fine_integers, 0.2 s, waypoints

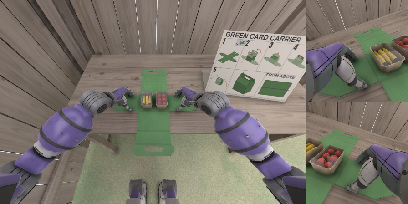R 473 -130 817, 7 34 -94, 100 -3 7, 75, tips 16 2 125, 21 88 126, 4 97 125, -12 97 121. L 475 120 817, 6 -34 -94, -100 -1 -6, 76, tips 17 -4 125, 21 -90 126, 4 -98 125, -12 -97 121. Base. Head 0 57. Camera 154 0 1306, 55 0 -84, 0 -100 0
47292,-12982,81725,-20797,-20400,-4393,7525,1637,248,12452,2087,8807,12561,373,9738,12548,-1233,9653,12123,47478,11987,81707,20566,-20617,4254,7552,1685,-357,12486,2110,-8974,12561,411,-9844,12504,-1218,-9748,12116,0,0,0,4,9942

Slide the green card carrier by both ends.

43366,-12595,81376,-20791,-20396,-4377,6024,1538,850,12488,2092,8866,12562,410,9161,12549,-1220,9357,12156,43381,12172,81055,20635,-20568,4243,6081,1555,-755,12456,2115,-8954,12563,390,-9336,12488,-1236,-9473,12132,-5,9,0,-1,9940
